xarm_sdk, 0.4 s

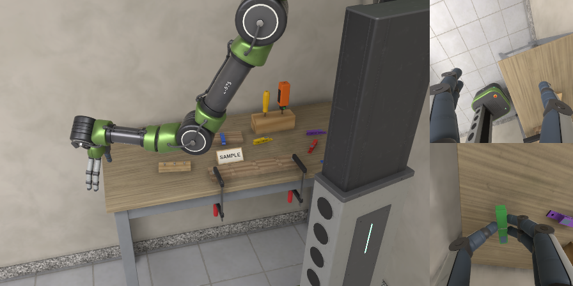R 527 -554 49, 20 2 -98, -12 99 -1, 11, tips 0 -13 145, 12 15 146, -12 15 146. L 470 590 165, 10 2 -99, 79 -61 7, 126, tips 0 75 145, 12 -74 147, -12 -74 147. Base. Camera -779 784 1038, 75 -38 -53, -46 -89 -1
right.set_servo_cartesian([527.1, -553.9, 49.2, -179.6, 11.4, -172.8])
right.set_gripper_position(77)
right.move_thumb(0.0, -13.1, 144.5)
right.move_index(11.5, 15.4, 146.0)
right.move_middle(-11.5, 15.3, 146.0)
left.set_servo_cartesian([470.3, 589.7, 164.9, 176.0, -4.5, 52.8])
left.set_gripper_position(850)
left.move_thumb(0.0, 75.2, 145.4)
left.move_index(11.5, -74.1, 146.5)
left.move_middle(-11.5, -74.1, 146.5)
base.move(0.0, 0.0, 0.0)

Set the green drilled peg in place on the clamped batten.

right.set_servo_cartesian([515.1, -450.9, 75.4, -171.9, 18.7, -173.9])
right.set_gripper_position(0)
right.move_thumb(0.0, -3.8, 140.9)
right.move_index(11.5, 7.5, 143.2)
right.move_middle(-11.5, 9.1, 143.6)
left.set_servo_cartesian([470.1, 590.5, 164.5, 176.0, -4.4, 52.8])
base.move(0.1, 0.0, 0.0)
